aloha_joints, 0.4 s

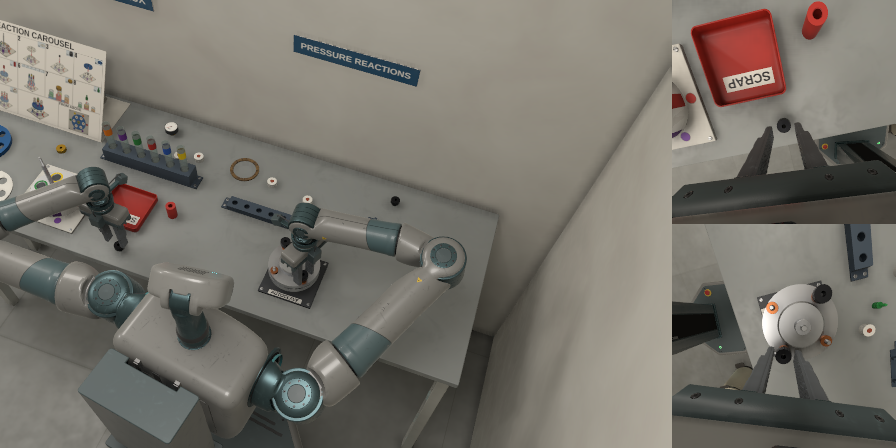R joints 106 25 -95 127 -77 83 -155, 430 -53 113, 0 0 -100, 97 -24 0, 37. L joints 106 103 -100 140 92 -96 42, 297 486 55, 0 0 -100, 8 -100 0, 40. Torso joints 586. Base. Camera -333 -439 1623, 52 21 -83, 46 -89 6
[1.855, 1.795, -1.753, 2.450, 1.602, -1.680, 0.738, 0.31, 1.845, 0.432, -1.655, 2.214, -1.352, 1.451, -2.710, 0.29, 0.586, 0.000, 0.000, 0.000]

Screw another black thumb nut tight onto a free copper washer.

[1.855, 1.795, -1.753, 2.449, 1.602, -1.680, 0.738, 0.31, 1.913, 0.423, -1.735, 2.211, -1.324, 1.371, -1.761, 0.07, 0.585, 0.000, 0.000, 0.000]
